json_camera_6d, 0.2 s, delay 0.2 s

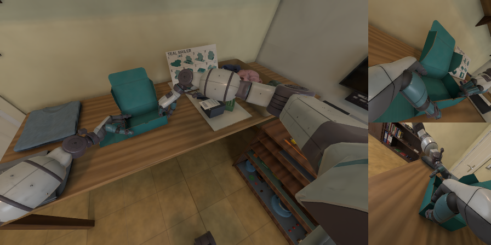R -107 -41 749, -14 67 73, -90 23 -38, 0, tips 21 50 152, 24 77 152, 9 55 83. L -310 8 697, 88 -1 48, 35 70 -62, 78, tips 21 7 153, 21 -129 153, 8 -54 93. Base. Camera 591, 0 -66 -75
{"right": {"position": [-0.107, -0.041, 0.749], "rotation": [0.421, 0.707, -0.569, -0.897, 0.227, -0.380], "gripper": 0.000, "thumb": [0.021, 0.050, 0.152], "index": [0.024, 0.077, 0.152], "middle": [0.009, 0.055, 0.083]}, "left": {"position": [-0.310, 0.008, 0.697], "rotation": [0.334, -0.709, -0.621, 0.348, 0.705, -0.618], "gripper": 0.078, "thumb": [0.021, 0.007, 0.153], "index": [0.021, -0.129, 0.153], "middle": [0.008, -0.054, 0.093]}, "base": [0.000, 0.000, 0.000]}

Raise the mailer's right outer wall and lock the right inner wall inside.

{"right": {"position": [-0.118, -0.047, 0.748], "rotation": [0.415, 0.731, -0.541, -0.891, 0.206, -0.405], "gripper": 0.000, "thumb": [0.022, 0.047, 0.151], "index": [0.024, 0.082, 0.152], "middle": [0.009, 0.055, 0.084]}, "left": {"position": [-0.312, 0.016, 0.708], "rotation": [0.289, -0.752, -0.593, 0.361, 0.659, -0.660], "gripper": 0.074, "thumb": [0.023, 0.001, 0.154], "index": [0.010, -0.134, 0.147], "middle": [0.008, -0.054, 0.094]}, "base": [0.000, 0.000, 0.000]}
